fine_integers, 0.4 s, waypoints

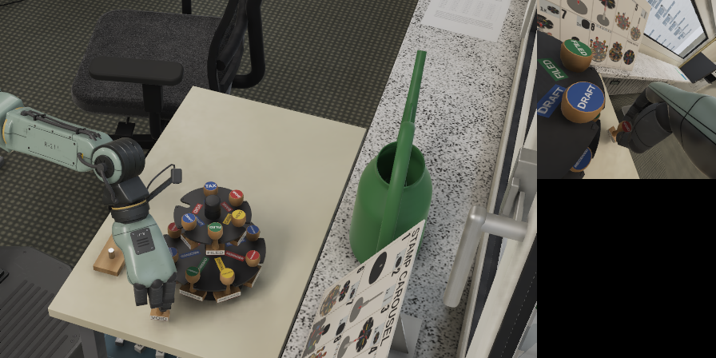R 586 -69 812, 0 1 -100, 78 -62 0, 10, tips 19 35 148, 21 75 150, 8 53 83, -13 49 74. Camera 1156 -827 2032, -31 64 -70, 88 47 4
58590,-6936,81192,-28262,-13593,-18,962,1911,3510,14844,2077,7502,15020,838,5263,8314,-1342,4877,7391

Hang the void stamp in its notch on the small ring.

54384,-4900,84300,-25531,-18252,-18,0,2012,4546,14589,2225,6579,14802,843,5267,7734,-1344,5006,6948
